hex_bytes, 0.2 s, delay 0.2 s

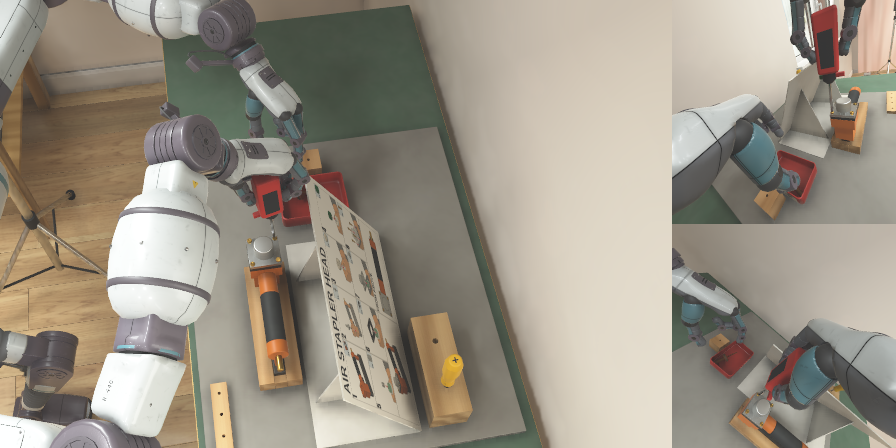R -95 1153 727, 2 100 1, 93 -2 37, 35, tips 21 29 153, 29 84 154, 6 85 154. L -87 1273 903, 5 94 -35, -81 24 53, 48, tips 22 -11 153, 22 -104 155, 9 -54 93. Base. Camera 1465, 2 87 50, 100 -2 0

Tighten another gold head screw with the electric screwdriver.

800800800800800800D518008008008008008008008008008008008008008008009A7800800800800800800800800800800800800
